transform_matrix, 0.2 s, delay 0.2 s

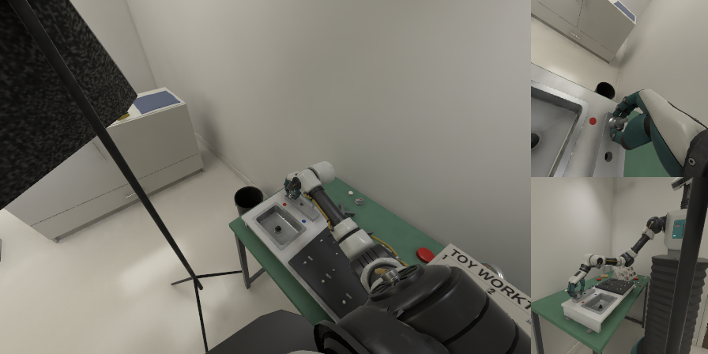R 505 -432 910, 1 2 -100, 100 -2 1, 23, tips 15 29 124, 24 65 125, 6 67 125, -10 43 56, -22 42 50. Base. Head -30 44. Camera 63 -47 1568, 62 -36 -70, -50 -87 0
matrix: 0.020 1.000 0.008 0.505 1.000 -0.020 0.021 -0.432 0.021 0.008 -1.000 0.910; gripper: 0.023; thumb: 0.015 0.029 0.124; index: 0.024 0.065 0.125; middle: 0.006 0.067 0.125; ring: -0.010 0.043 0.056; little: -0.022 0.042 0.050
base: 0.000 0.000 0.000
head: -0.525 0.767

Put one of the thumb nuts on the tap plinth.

matrix: 0.787 0.617 0.007 0.504 0.616 -0.787 0.018 -0.433 0.017 -0.010 -1.000 0.910; gripper: 0.008; thumb: 0.016 0.040 0.121; index: 0.022 0.058 0.123; middle: 0.006 0.056 0.121; little: -0.021 0.042 0.050
head: -0.523 0.767
